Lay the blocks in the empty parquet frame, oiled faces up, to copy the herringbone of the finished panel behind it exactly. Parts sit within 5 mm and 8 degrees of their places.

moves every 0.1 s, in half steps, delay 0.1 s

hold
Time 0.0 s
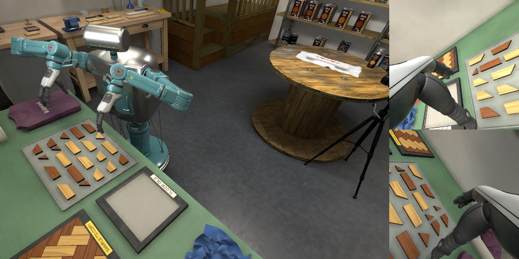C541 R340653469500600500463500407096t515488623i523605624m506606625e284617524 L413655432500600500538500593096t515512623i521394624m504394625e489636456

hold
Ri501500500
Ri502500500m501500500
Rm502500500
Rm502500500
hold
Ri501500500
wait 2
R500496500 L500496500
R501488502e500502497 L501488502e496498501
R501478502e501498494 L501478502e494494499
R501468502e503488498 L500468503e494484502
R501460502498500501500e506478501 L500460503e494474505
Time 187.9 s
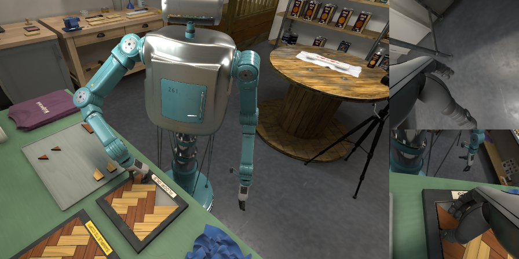C541 R445711398478598500598522503037t515520625i524571626m506573625e389638447 L586775417531591527520466592096t515512623i521394624m504394625e577662464

Ri500508500
Rt500498500i500508500
hold
R497500500i500506500m500501500
R490498500
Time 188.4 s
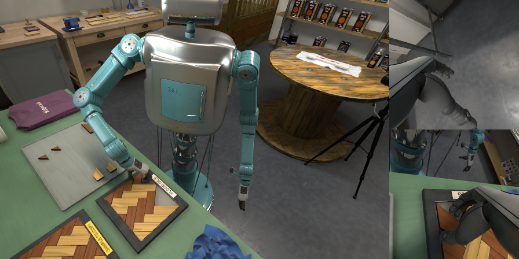C541 R445711398479598500598521503045t514516625i523576625m506576625e389638447 L586775417531591527520466592096t515512623i521394624m504394625e577662464

R484498499
R486498495i501502500
R491500494i500497500
Ri500496500
R500500500
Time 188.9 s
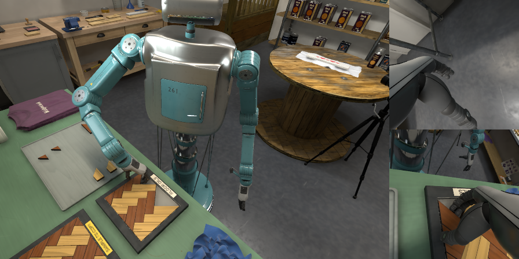C541 R442710398479598500598521503047t514516625i524579625m506578625e388638448 L586775417531591527520466592096t515512623i521394624m504394625e577662464

R507500502
R505492504501500487500m500498500
R500476503501500464500
R493464500500500460500
R494462499499500476500m500501500
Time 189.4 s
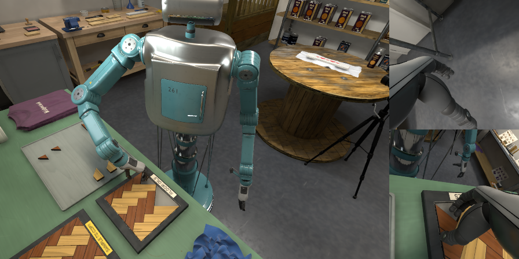C541 R443707398494600500600506503045t514516625i524577625m506576625e386637450 L586775417531591527520466592096t515512623i521394624m504394625e577662464

R500472500m500501500
hold
R502498499
hold
hold
R500500500 B499498500
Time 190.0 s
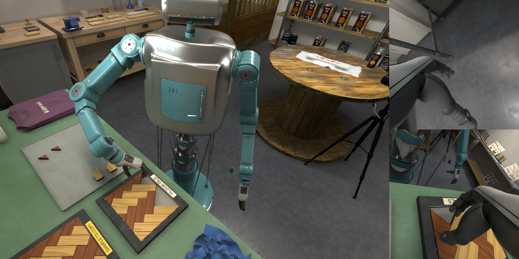C541 R443702398500600500600500503046t514516625i524577625m506577625e384636452 L586775417531591527520466592096t515512623i521394624m504394625e577662464

B494491500
B488480500
B483470500
B478461501
B474454501
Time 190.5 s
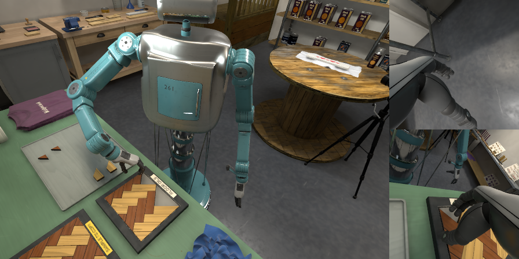C541 R437702404500600500600500503046t514516625i524577625m506577625e377636458 L579775423531591528520466592096t515512623i521394624m504394625e570662471

B471449500
B469446500
B468445500
B469446500
B470448501
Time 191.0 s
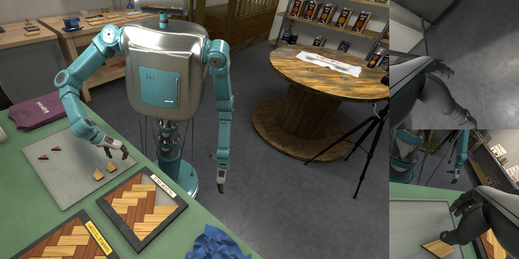C541 R413702426500600500600500503046t514516625i524577625m506577625e353636480 L555775445531591527520466592096t515512623i521394624m504394625e546662493

B473453501
B476459500
B481467500
B486476500
B492486500
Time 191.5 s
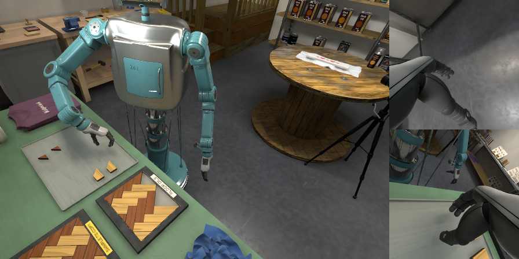C541 R392702446501600500600499503046t514516625i524577625m506577625e332636499 L534775465531591527520466592096t515512623i521394624m504394625e525662512

hold
hold
R489498513500490500500t501499500i500501500m500501500 B500500500
R470496534500480500500
R448496561500466500500m500501500
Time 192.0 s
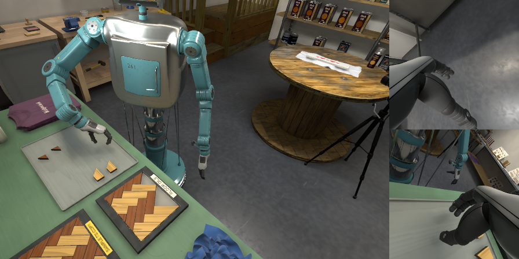C541 R388702449500600500600500506046t515516625i524577625m506577625e329635503 L532775467531591528520465592096t515512623i521394624m504394625e522662515

R435496580500452500500
R423498594501442502500
R416500602501438502500
R416508599500440500500
R425518590502446499500
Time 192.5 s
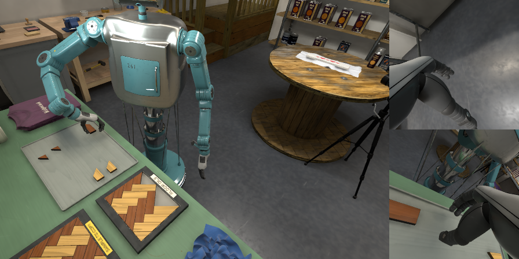C541 R370701470500600499588500547047t515515625i524578625m506578625e320628513 L531775468531591528520466592096t515512623i521394624m504394625e522662515

R442528570503458500500
R462532546501472502500
R479522523501486502500
hold
hold
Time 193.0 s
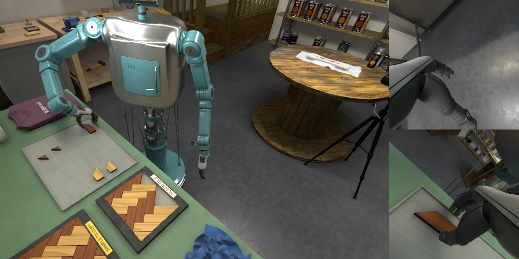C541 R357707486500600500568500573047t515515625i524578625m506578625e316625520 L531775468531591528520466592096t515512623i521394624m504394625e522662515

hold
R501516502
R501530504
R501532504
R500522500
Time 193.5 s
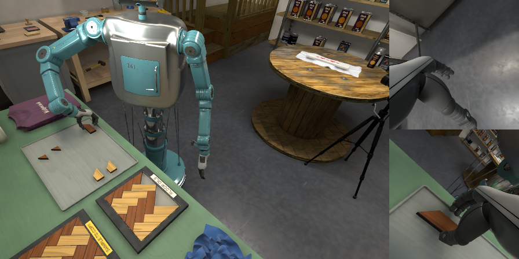C541 R357711487500600500568500573047t515515625i524578625m506578625e317626520 L531775468531591528520466592096t515512623i521394624m504394625e522662515

R500512500
hold
hold
hold
Rt500506500i500495500m500495500
hold
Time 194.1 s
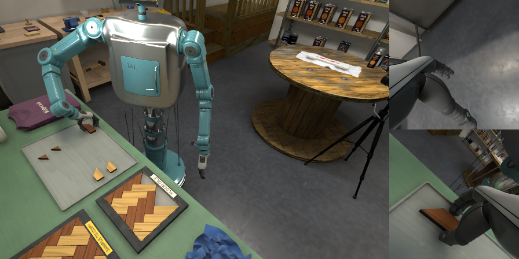C541 R357714487500600500568500573048t515515625i524578625m506578625e318628519 L531775468531591528520466592096t515512623i521394624m504394625e522662515

Rm500495500
Rt500505500i500496500m500495500
Rt500505500i500496500m500495500
Rt500505500i500496500m500495500
Rt500500499i500496500m500500499
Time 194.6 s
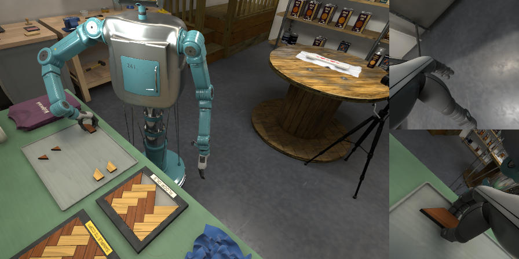C541 R357714487500600500568500573033t515522625i524571625m506570626e318628519 L531775468531591528520466592096t515512623i521394624m504394625e522662515

Rt500505499i500499500m500498499
Rt500508499m500497499
Rt500508499
R500492500i500498500
R500476500t500506499i500498499
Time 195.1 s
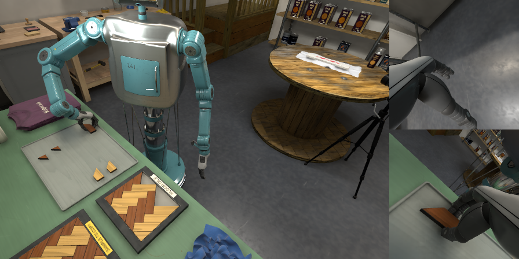C541 R357714487500600500568500573032t515523625i524571626m507570625e318628519 L531775468531591528520466592096t515512623i521394624m504394625e522662515

R500464497
R500460497
R500460500
R500462500
R500472500
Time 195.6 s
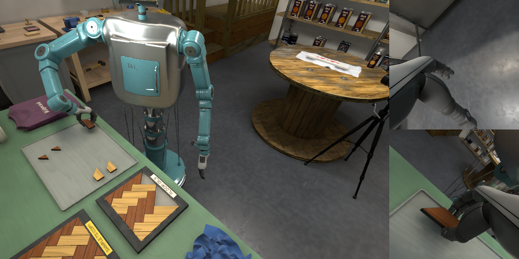C541 R357705487500600500568500574032t515523625i524571625m507570625e316624521 L531775468531591528520466592096t515512623i521394624m504394625e522662515

R500486500
hold
hold
R500500500
B502502503
B506506513
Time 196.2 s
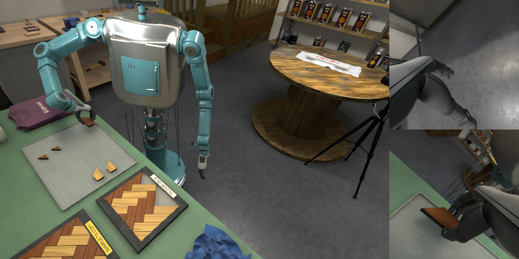C541 R357701487500600500568500574032t515523625i524571625m507570625e315622521 L531775468531591528520466592096t515512623i521394624m504394625e522662515

B513513528
B519521542
B525528553
B528532562
B531535568
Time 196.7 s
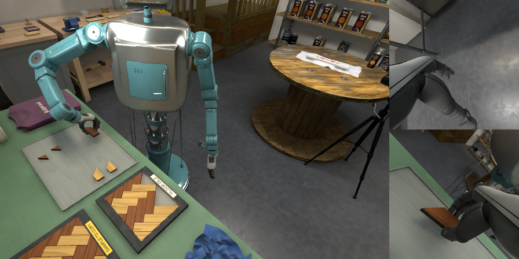C541 R372701463500600500556500583032t515523625i524571625m507570625e323622496 L547775470526591532506466594096t515512623i521394624m504394625e530662515

B532536571
B532536571
B530535568
B527531561
B523526552
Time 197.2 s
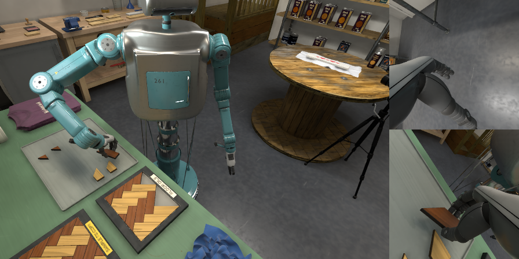C541 R408701426500600500533500595032t515523625i524571625m507570625e352622445 L575775479517591538481465592096t515512623i521394624m504394625e547662518

B518520541
B513514528
B506507513
R498500501499500498500
R497500502
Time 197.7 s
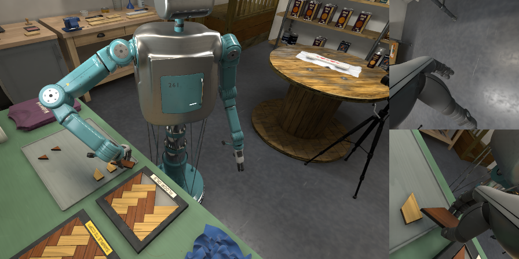C541 R427701414500600500522500598032t515523625i524571625m507570625e373622423 L587775485513591539471465589096t515512623i521394624m504394625e555662522

hold
Rt501506499
hold
hold
R515500489500512500500
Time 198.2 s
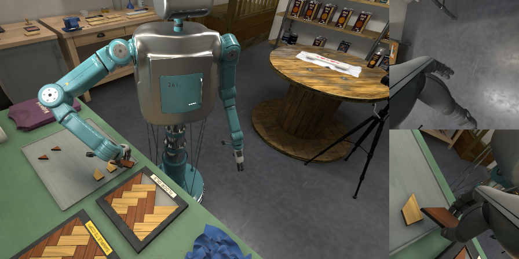C541 R426701414500600500522500598032t516523625i524571625m507570625e372622423 L586775485513591539471466589096t515512623i521394624m504394625e554662522

R533500474500526500500
R556500454500544500500
R573500441500560500500
R588500431500572500500
R596500425500578500500
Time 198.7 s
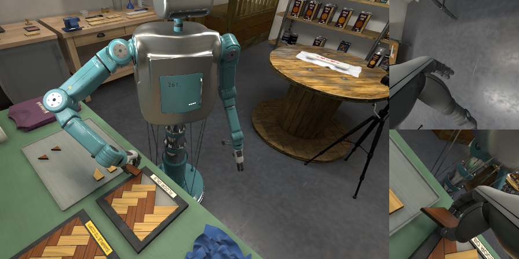C541 R439701404500600500556500583032t516523625i524571625m507570625e376625421 L586775485513591539471466589096t515512623i521394624m504394625e555662522

R599500422499580498500
R599500422499580498500
R594504426499576498500
R585510433497570500500
R565520450497554500500e538518487
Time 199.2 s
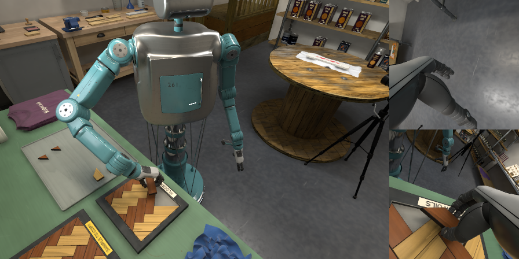C541 R464702384500600501596500527032t516523625i524571625m507570625e388633416 L586775485513591539471466589096t515512623i521394624m504394625e555662522

R544524468499536498500
R521516482499518498500
hold
hold
hold
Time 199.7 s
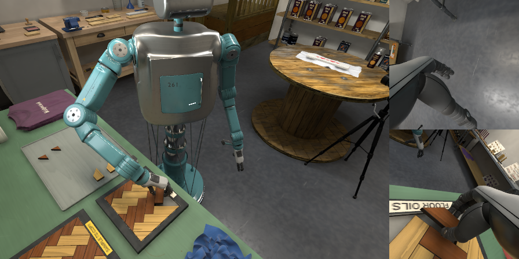C541 R472706378501600500600499504032t516523625i524571625m507570625e394636414 L586775485513591539471466589096t515512623i521394624m504394625e555662522

hold
hold
R498500501
hold
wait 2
R503510500497500517500
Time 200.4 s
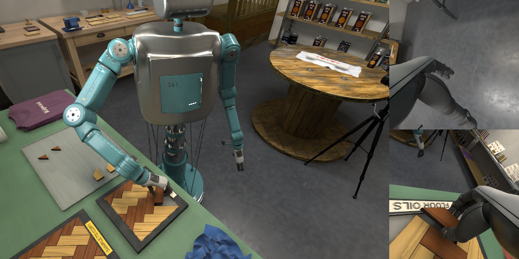C541 R472706378501600500600499505032t516523625i524571625m507570625e394636415 L586775485513591539471466589096t515512623i521394624m504394625e555662522

R506516501495498531500
R510518500495498531500
R507518500497500527500
R503514500
R500510500499500506500
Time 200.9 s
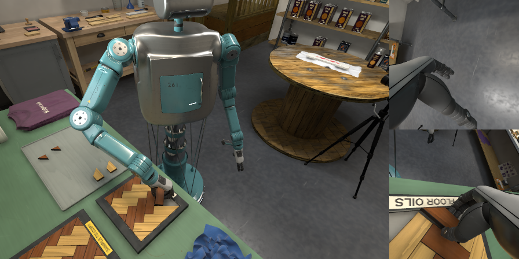C541 R473710378478598497597522505032t516523625i524571625m507570625e401637411 L586775485513591539471466589096t515512623i521394624m504394625e555662522

hold
hold
R500502500t500504499m500497499
Rt500501500i500499500m500499500
Rt500499500i500501500m500501500
Rt500499500i500502500m500502500
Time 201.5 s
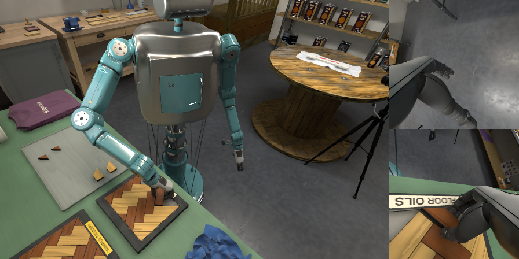C541 R473711378477597497597523505033t516523625i524571625m507570626e402637410 L586775485513591539471466589096t515512623i521394624m504394625e555662521

Rt500498500i500502500m500502500
Rt500497500i500503500m500503500
Rt500493500i500506500m500505500
Ri500507501
Rt499497500i500508501
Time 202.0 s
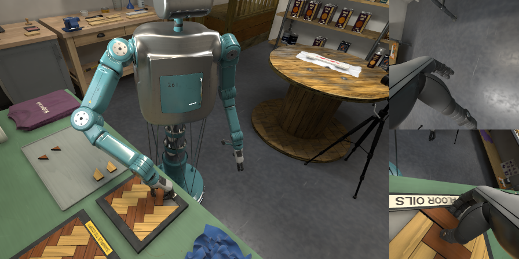C541 R472711378477597497597523505041t516518625i524573625m507575625e402637410 L586775485513591539471466589096t515512623i521394624m504394625e555662521

R503502500t499500500i500509501m500503500
R503502500
R496500501i500510500
R491498502i500511500m499501500
R490498500m499500500
R492500496m500499500
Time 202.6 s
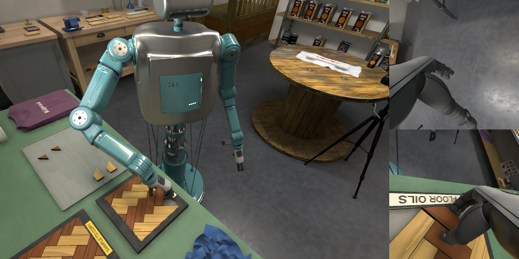C541 R471710378478597497597523505048t515516625i523581625m506578625e401637411 L586775485513591539471466589096t515512623i521394624m504394625e555662521

R495500496
hold
R503502500i501501501m500498500
R507498502500502497500i501499501
R504486502504500475500i501499501
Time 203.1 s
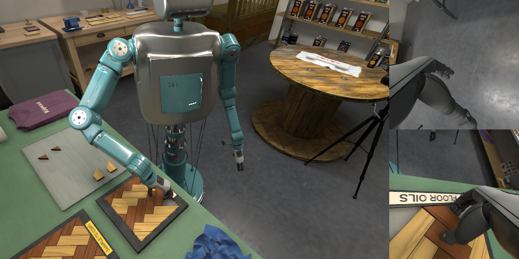C541 R471710378478597497597522505048t515517625i524582626m507578625e400636411 L586775485513591539471466589096t515512623i521394624m504394625e555662522

R498472501507500455500i500499500m500498500
R494476499504500465500i500498500m500499500
Ri500496500m500501500
Ri500496500m500501500
hold
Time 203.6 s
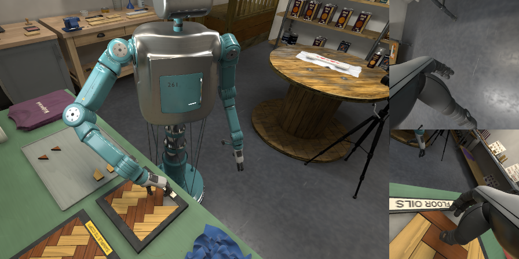C541 R471706378500600500600500505046t515517625i524579626m506576625e394636415 L586775485513591539471466589096t515512623i521394624m504394625e555662522

R497498502t500499500i500500499m500502500
R483488510500496500500
R465480520500488500500
R440478537500478500500
R416484552501470502500
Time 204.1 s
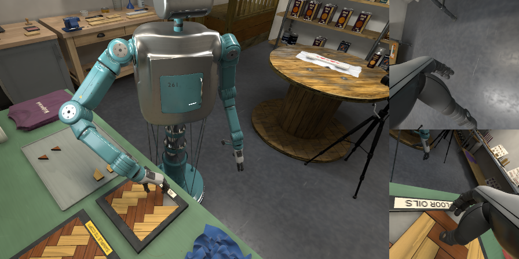C541 R466703381500600500599500511047t515516625i524578625m506578626e390634416 L586775485513591539471466589096t515512623i521394624m504394625e555662522

R401490561501466502500
R394496565502462499500
R390500566502460499500
R388502567501460502500
R389502569501460502500
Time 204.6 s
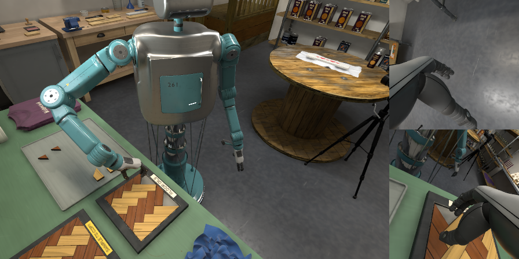C541 R439701397500600500590500543048t515516625i524578625m506579626e372624425 L586775485513591539471466589096t515512623i521394624m504394625e555662522

R391502568503462500500
R397508563503464500500
R407518556500466500500
R428528543500474500500
R452532530501484502500
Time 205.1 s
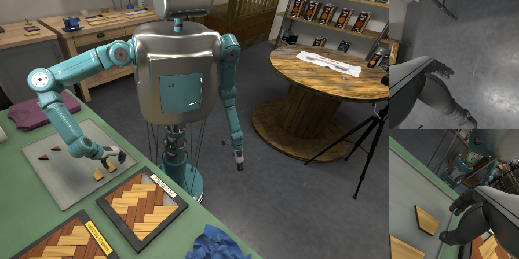C541 R415703412500600500573500568048t515516625i524578625m506579626e362611433 L586775485513591539471466589096t515512623i521394624m504394625e555662522

R476522515501492502500
hold
hold
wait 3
R503500500
hold
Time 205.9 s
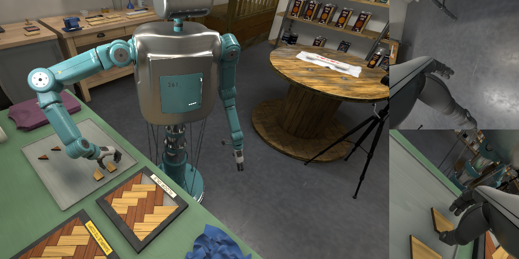C541 R408707416500600500568500573048t515516625i524578625m506579626e361611434 L586775485513591539471466589096t515512623i521394624m504394625e555662522

R502500499
hold
hold
R499514498
R499530498
R499530498
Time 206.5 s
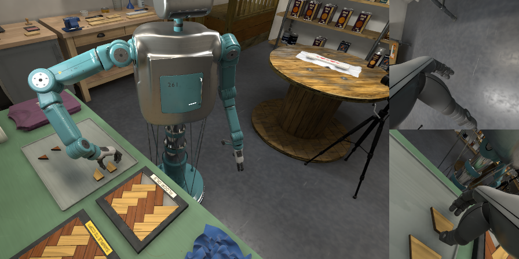C541 R409708416500600500568500573048t515516625i524578625m506579626e361612434 L586775485513591539471466589096t515512623i521394624m504394625e555662522

R500522500
hold
hold
R500500500
hold
Rt500503500i500497500m500497500
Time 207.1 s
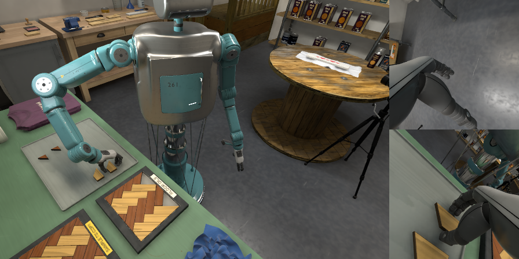C541 R408713416500600500568500573048t515516625i524578625m506579626e363616434 L586775485513591539471466589096t515512623i521394624m504394625e555662522

Rt500506500i500495500m500495500
Rm500495500
Rt500505500i500496500m500495500
Rt500505500i500496500m500495500
Rt500505500i500496501m500495500
Rt500500499i500496500m500499499
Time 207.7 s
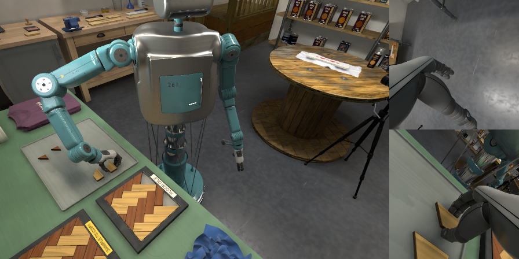C541 R408713416500600500568500573034t515522625i524572625m506571626e363616434 L586775485513591539471466589096t515512623i521394624m504394625e555662522

Rt500503499i499499500m500498499
Rt500507498i499499499m500497499
hold
R500498500
R500484500
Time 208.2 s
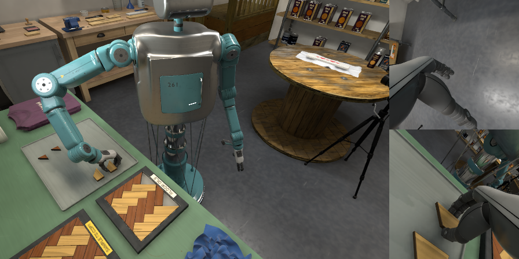C541 R408713416500600500568500573032t515524624i524571625m507571625e363616434 L586775485513591539471466589096t515512623i521394624m504394625e555662522

R502468499500502500500
R514458492500512500500
R529456481500526500500
R551462468499546498500
R571472458500564497500
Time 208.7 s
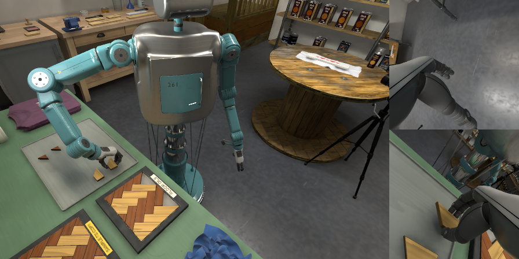C541 R411705414499600500574500567032t515524624i524571625m507571625e361610434 L586775485513591539471466589096t515512623i521394624m504394625e555662522

R585484450502578499500e506504491
R590494447500582500500
R584498448500576500500
R576500454499568498500
R571500458499562498500
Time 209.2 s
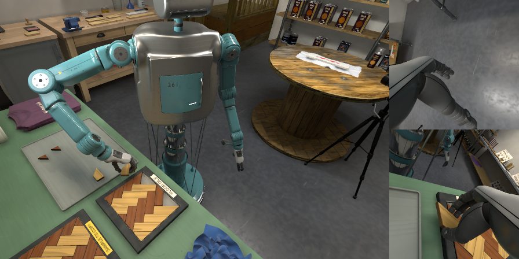C541 R430701403499600501599501513032t515524624i524571625m507571625e362612432 L586775485513591539471466589096t515512623i521394624m504394625e555662521

R570500461499560498500e522558506
R572498460499562498500e531586525
R572500457498568501500e548608534
R581500448498578501500e578624535
R589500442498586501500
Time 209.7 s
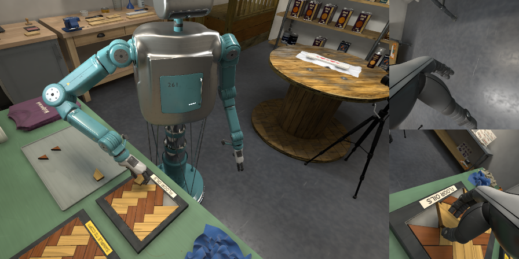C541 R451701391500600501588500452032t515524624i524571625m507571625e370630435 L586775485513591539471466589096t515512623i521394624m504394625e555662522

R593500441498588501500
R592504443498586501500
R587510446498582501500
R574516456498568501500
R556520469497550502500
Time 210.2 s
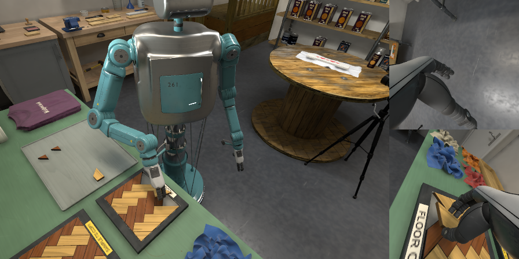C541 R472702377501600501536501407032t515524624i524571625m507571625e406658439 L586775485513591539471466589096t515512623i521394624m504394625e555662521

R534520482498530504500
R515512494500514503500
hold
hold
hold
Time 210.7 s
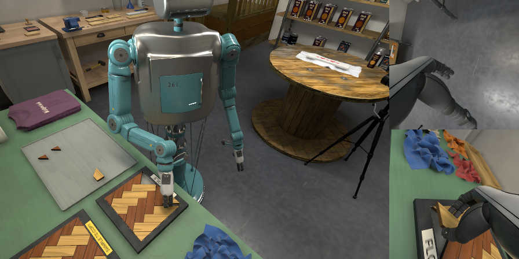C541 R483706371500600500504500400032t515524624i524571625m507571625e422661439 L586775485513591539471466589096t515512623i521394624m504394625e555662521

hold
R501510504497498500500
R502518509494496502500
R500520507496496501500
R500514503
R499508498497500500500
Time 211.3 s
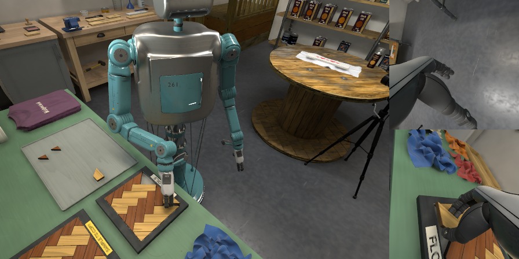C541 R483708372500600497506498400032t515524624i524571625m507571625e422662441 L586775485513591539471466589096t515512623i521394624m504394625e555662521

R499502498496500501500
R498502501494500499500
R498502501492500499500
R500502503
hold
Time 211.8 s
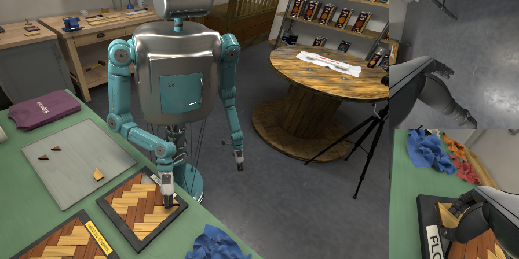C541 R483709372500600493506493400032t515524624i524571625m507571625e421662443 L586775485513591539471466589096t515512623i521394624m504394625e555662521

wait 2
Rt500502500i500499500m500498500
Rt500499500i500499500m500499500
Ri500501500m500501500
Rt500499500i500502500m500502500
Rt500498500i500503500m500503500
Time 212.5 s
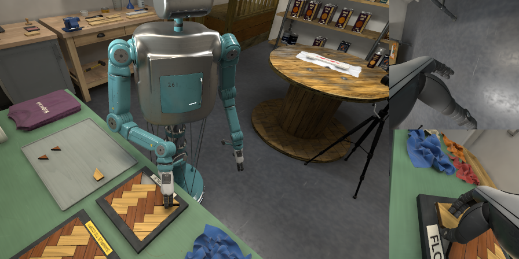C541 R483710372500600492506492400034t515523624i524572625m507571625e421662443 L586775485513591539471466589096t515512623i521394624m504394625e555662521

Rt500497500i500503500m500504500
Rt500494500i500503500m500505500
hold
Rt501494500m500501500
R500502500t501494500
R520500490494500499500e512498486
